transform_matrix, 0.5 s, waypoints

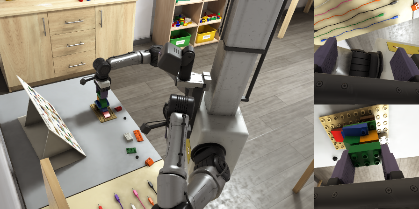R 502 -422 116, 0 0 -100, 51 -86 0, 46. L 200 221 427, 1 1 -100, 1 -100 -1, 94. Base. Camera 351 903 1182, -9 -76 -64, -99 2 11
right matrix: 0.859 0.512 0.000 0.502 0.512 -0.859 0.004 -0.422 0.002 -0.003 -1.000 0.116; gripper: 0.046
left matrix: 1.000 0.009 0.006 0.200 0.009 -1.000 0.010 0.221 0.006 -0.010 -1.000 0.427; gripper: 0.094
base: 0.000 0.000 0.000

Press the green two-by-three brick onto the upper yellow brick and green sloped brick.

right matrix: 0.859 0.511 0.000 0.502 0.511 -0.859 0.004 -0.421 0.002 -0.004 -1.000 0.105; gripper: 0.036
left matrix: 1.000 0.009 0.006 0.199 0.009 -1.000 0.011 0.222 0.006 -0.011 -1.000 0.427
